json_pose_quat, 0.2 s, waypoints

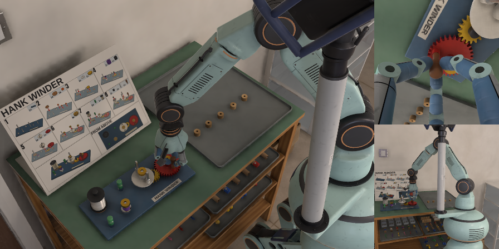R 302 337 83, 1 -3 -100, 100 4 1, 13, tips 0 -15 146, 12 7 146, -13 7 146. Base. Camera -310 821 1162, 49 -43 -76, -66 -75 0
{"arm": {"position": [0.302, 0.337, 0.083], "rotation": [0.014, 0.692, 0.721, -0.008], "gripper": 0.013, "thumb": [0.000, -0.015, 0.146], "index": [0.012, 0.007, 0.146], "middle": [-0.013, 0.007, 0.146]}, "base": [0.000, 0.000, 0.000]}

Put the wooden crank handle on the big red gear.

{"arm": {"position": [0.302, 0.337, 0.084], "rotation": [0.008, 0.692, 0.721, -0.008], "gripper": 0.000, "thumb": [0.000, -0.012, 0.144], "index": [0.008, 0.005, 0.144], "middle": [-0.009, 0.005, 0.144]}}
